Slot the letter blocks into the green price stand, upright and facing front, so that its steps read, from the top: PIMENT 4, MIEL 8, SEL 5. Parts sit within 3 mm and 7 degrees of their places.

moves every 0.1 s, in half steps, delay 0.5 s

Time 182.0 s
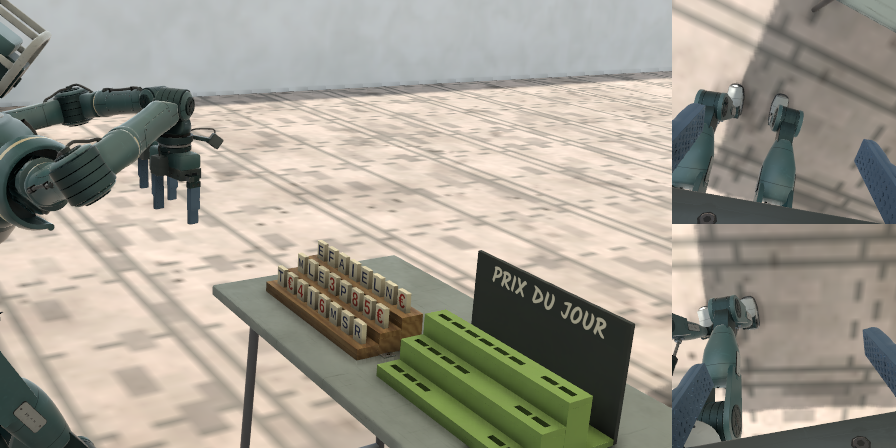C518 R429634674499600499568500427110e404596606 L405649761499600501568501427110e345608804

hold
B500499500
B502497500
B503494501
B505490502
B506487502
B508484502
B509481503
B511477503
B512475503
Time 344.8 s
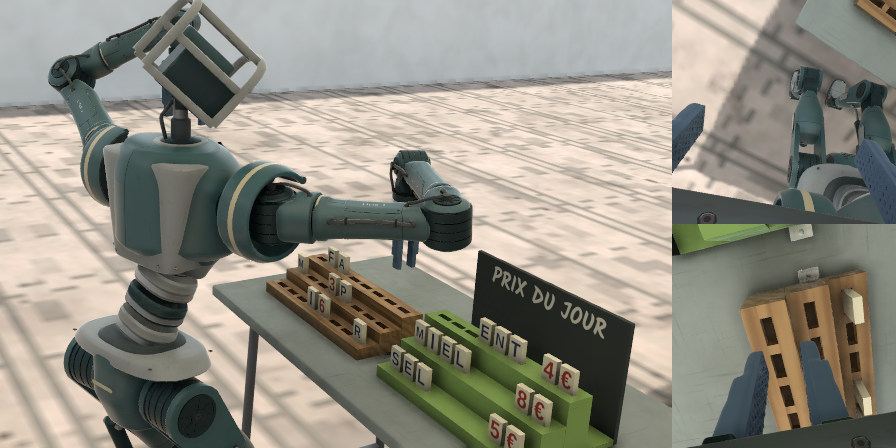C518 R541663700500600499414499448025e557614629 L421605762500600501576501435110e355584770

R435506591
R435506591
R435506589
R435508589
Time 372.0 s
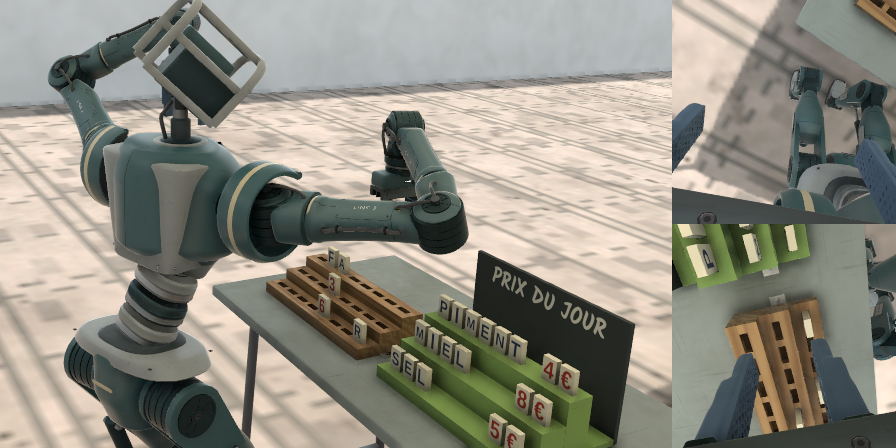C518 R537639677500600499415499448040e551610608 L420605762500600501576501435110e355584770

hold
hold
hold
hold
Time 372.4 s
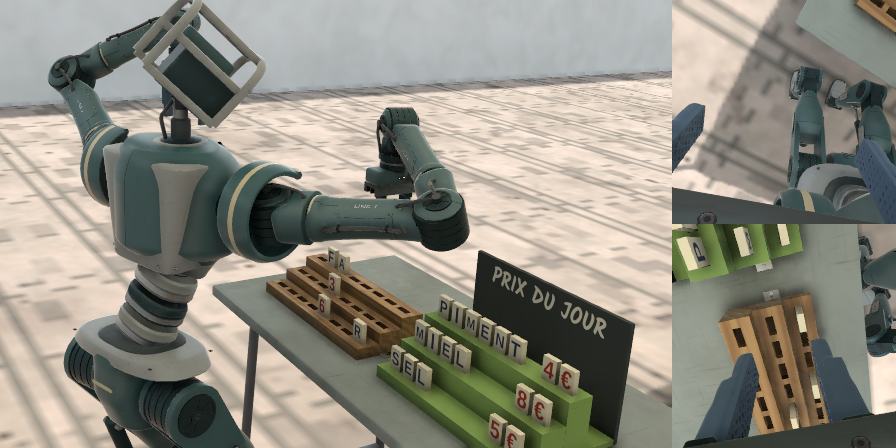C518 R535638677499600499415499448040e552610609 L421605762500600501576501435110e355584770

hold
hold
hold
hold
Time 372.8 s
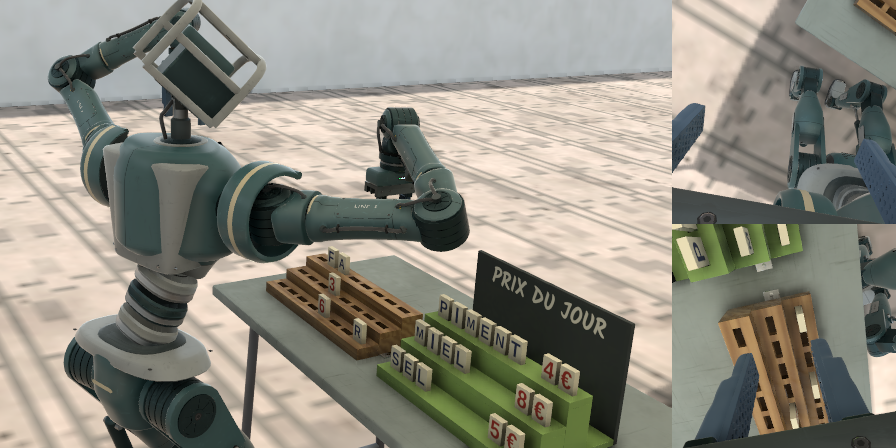C518 R535638677499600499415499448040e552610609 L421605762500600501576501435110e355584770

hold
hold
hold
hold
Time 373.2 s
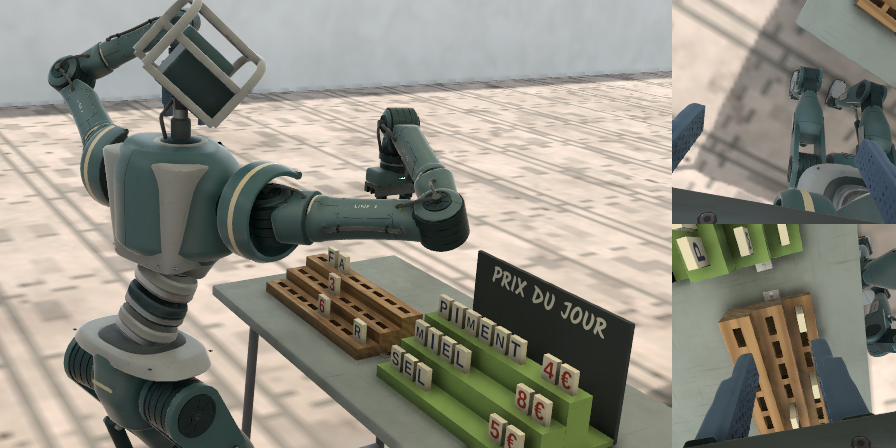C518 R535638677499600499415499448040e552610609 L421605762500600501576501435110e355584770

done
